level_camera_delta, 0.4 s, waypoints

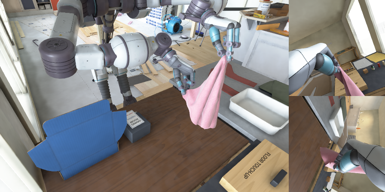R 206 475 652, 6 59 -81, 97 14 18, 0, tips 21 46 154, 25 65 155, 9 56 79. L 305 265 584, 17 82 -55, -50 55 67, 0, tips 21 -50 154, 25 -68 156, 9 -56 78. Base. Camera 736, 2 61 79, 100 -3 0

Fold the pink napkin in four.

R486494507510482509500t501512496i502488496m500500500 L508507507503517501501t501488496i502513496m500500500 B500500500
